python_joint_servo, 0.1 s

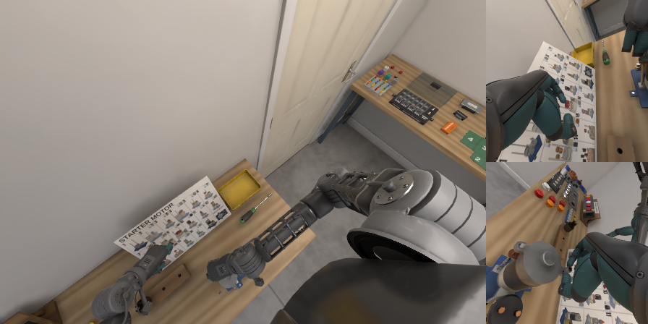R joints 9 29 -79 110 -8 -48 14, 236 48 199, 23 -7 -97, 34 94 1, 7, tips 17 31 106, 18 63 108, 6 43 74, -10 40 66. L joints 1 36 -29 102 -122 57 132, 401 161 232, 0 0 -100, -34 94 0, 13, tips 17 -27 106, 18 -67 108, 6 -44 74, -10 -40 66. Torso joints 744. Base. Camera 200 -46 1026, 28 -32 -90, -75 -66 0
right.servo_j([0.161, 0.503, -1.386, 1.913, -0.141, -0.841, 0.242])
right.gripper.move(0.007)
right.move_thumb(0.017, 0.031, 0.106)
right.move_index(0.018, 0.063, 0.108)
right.move_middle(0.006, 0.043, 0.074)
right.move_ring(-0.010, 0.040, 0.066)
left.servo_j([0.017, 0.628, -0.508, 1.785, -2.128, 1.001, 2.301])
left.gripper.move(0.013)
left.move_thumb(0.017, -0.027, 0.106)
left.move_index(0.018, -0.067, 0.108)
left.move_middle(0.006, -0.044, 0.074)
left.move_ring(-0.010, -0.040, 0.066)
torso.move(0.744)
base.move(0.000, 0.000, 0.000)

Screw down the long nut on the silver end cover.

right.servo_j([0.237, 0.522, -1.384, 1.902, 0.142, -0.806, 0.197])
right.move_index(0.017, 0.063, 0.107)
left.move_ring(-0.010, -0.040, 0.065)
